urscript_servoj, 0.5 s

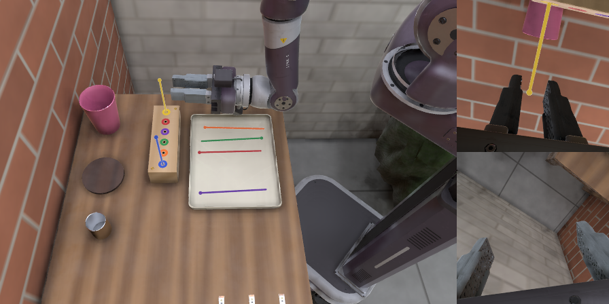R joints -30 23 32 86 0 39 30, 413 15 247, 0 0 -100, 0 100 0, 94. L joints 0 60 66 67 43 -100 10, 445 336 136, 75 66 -1, -66 75 -2, 27. Torso joints 866. Camera 45 654 695, 33 -42 -85, -73 -68 5
servoj([-0.5237, 0.3965, 0.5653, 1.5069, -0.0007, 0.6745, 0.5241]) # right
rq_move(0) # right
servoj([-0.0063, 1.0482, 1.1513, 1.1727, 0.7448, -1.7377, 0.1721]) # left
rq_move(183) # left
set_torso([0.866])

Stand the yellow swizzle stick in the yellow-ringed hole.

servoj([-0.2444, 0.8065, 1.2808, 1.4001, 0.9957, -1.7680, 0.3038]) # left
rq_move(134) # left
